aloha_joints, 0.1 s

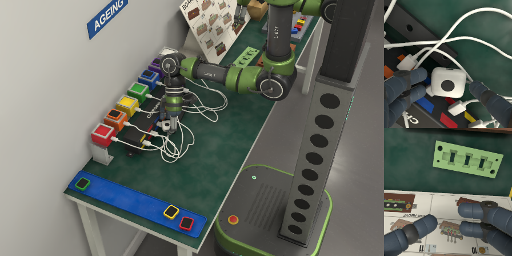R joints 1 -24 123 -39 -88 -100, 337 -290 157, 8 1 -100, -15 99 0, 22, tips 0 -20 130, 12 19 131, -12 19 131. L joints 0 -12 99 -29 -100 -48, 383 275 58, 23 0 -97, -64 76 -15, 52, tips 0 35 146, 12 -33 147, -12 -34 147. Torso joints 827. Base. Camera -214 1330 1292, 30 -63 -72, -90 -43 0
[0.006, -0.217, 1.727, -0.514, -1.748, -0.833, 0.41, 0.000, 0.035, 0.146, 0.012, -0.033, 0.147, -0.012, -0.034, 0.147, 0.012, -0.414, 2.151, -0.672, -1.533, -1.751, 0.17, 0.000, -0.020, 0.130, 0.012, 0.019, 0.131, -0.012, 0.019, 0.131, 0.827, 0.000, 0.000, 0.000]

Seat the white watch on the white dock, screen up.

[0.007, -0.214, 1.711, -0.514, -1.738, -0.828, 0.41, 0.000, 0.036, 0.145, 0.012, -0.034, 0.147, -0.012, -0.034, 0.147, 0.012, -0.414, 2.150, -0.672, -1.533, -1.751, 0.17, 0.000, -0.020, 0.130, 0.012, 0.019, 0.131, -0.012, 0.020, 0.131, 0.827, 0.000, 0.000, 0.000]
